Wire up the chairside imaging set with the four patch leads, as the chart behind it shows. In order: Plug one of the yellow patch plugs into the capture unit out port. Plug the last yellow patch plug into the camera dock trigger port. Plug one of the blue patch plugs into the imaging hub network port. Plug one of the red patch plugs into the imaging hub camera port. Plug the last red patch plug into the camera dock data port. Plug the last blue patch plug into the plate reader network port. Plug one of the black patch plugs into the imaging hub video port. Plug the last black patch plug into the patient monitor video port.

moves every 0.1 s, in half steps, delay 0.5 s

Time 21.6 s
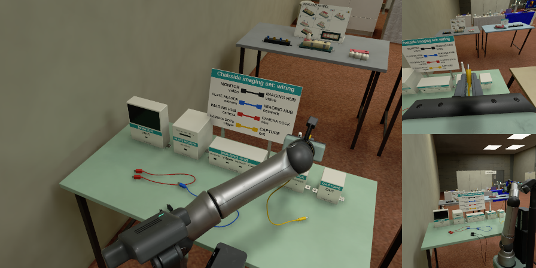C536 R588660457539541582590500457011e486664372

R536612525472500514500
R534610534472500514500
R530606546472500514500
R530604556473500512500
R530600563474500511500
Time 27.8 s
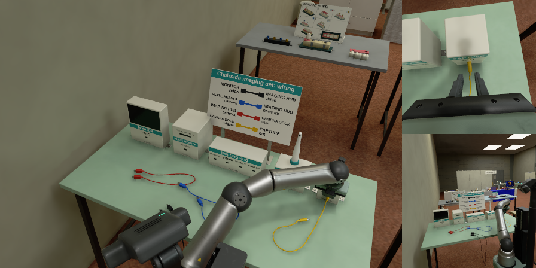C536 R629744482520590539589500454026e530698436

R425476437487526513500e437470487
R436480449491518508500e447476487
R454486462494512505500
R474494478496506505500
hold
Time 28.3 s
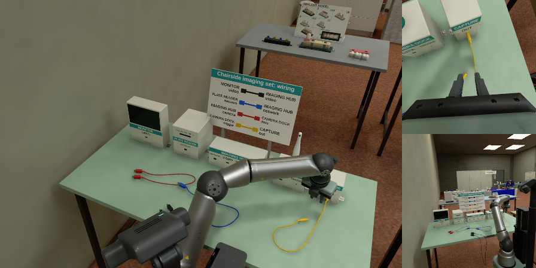C536 R610733465520596522574500433026e510685435

hold
hold
R506514509502506497500
R513532520504514495500
R518544526504522491500
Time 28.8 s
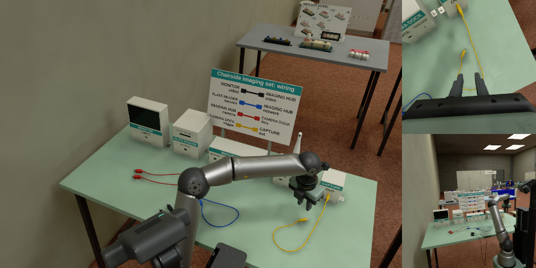C536 R595728452516598513563500422026e497679431

R523552530507530488500
R520552530508532486500
R521552531508534483500
R520552530506534482500e480536550
R521552529504530485500e484542553
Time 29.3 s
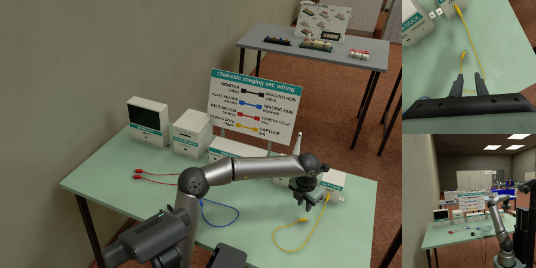C536 R597732454518598513559500419026e497680432

R519546525503524490500
R514534521502516491500
R507520510
hold
hold
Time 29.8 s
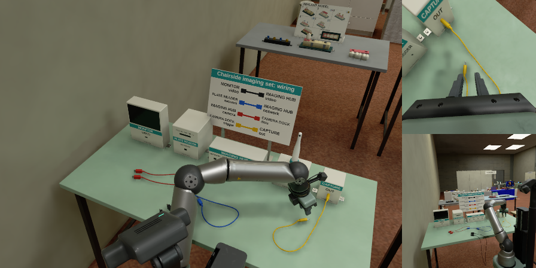C536 R602746463535593511532500405026e493687443

hold
R495522504
R492544504502498501500
R493544502
R498532499
